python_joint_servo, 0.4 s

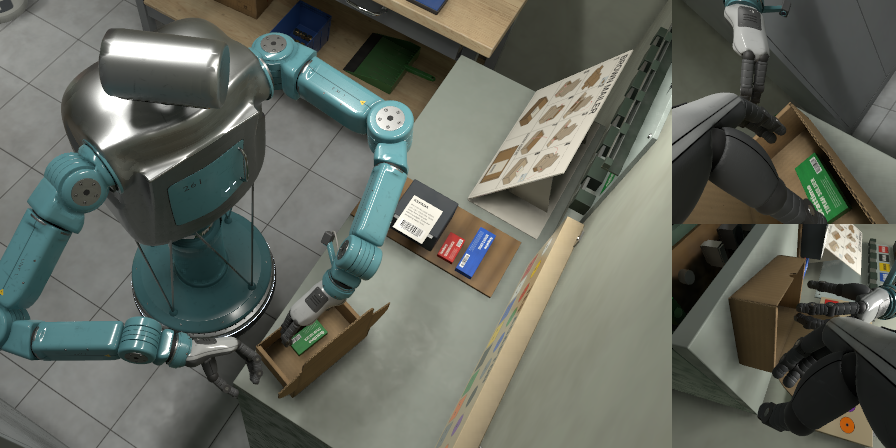R joints 38 63 -34 125 60 -36 -54, 540 -216 937, 81 0 -59, 6 100 7, 30, tips 15 24 124, 21 69 126, 4 69 125. L joints 106 15 -99 78 118 -53 -38, 526 -40 940, 1 1 -100, 2 100 1, 92, tips 15 6 125, 21 -100 125, 4 -101 125. Torso joints 240. Base. Camera 829 -365 2209, -30 36 -88, 67 74 8
right.servo_j([0.667, 1.106, -0.587, 2.178, 1.055, -0.629, -0.946])
right.gripper.move(0.030)
right.move_thumb(0.015, 0.024, 0.124)
right.move_index(0.021, 0.069, 0.126)
right.move_middle(0.004, 0.069, 0.125)
left.servo_j([1.854, 0.267, -1.727, 1.353, 2.066, -0.923, -0.671])
left.gripper.move(0.092)
left.move_thumb(0.015, 0.006, 0.125)
left.move_index(0.021, -0.100, 0.125)
left.move_middle(0.004, -0.101, 0.125)
torso.move(0.240)
base.move(0.000, 0.000, 0.000)

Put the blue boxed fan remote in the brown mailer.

right.servo_j([0.669, 1.110, -0.585, 2.181, 1.060, -0.629, -0.945])
left.servo_j([1.915, 0.501, -1.758, 1.552, 2.024, -0.893, -0.669])
left.gripper.move(0.096)
left.move_thumb(0.015, 0.023, 0.117)
left.move_index(0.021, -0.118, 0.117)
left.move_middle(0.004, -0.116, 0.119)
torso.move(0.238)
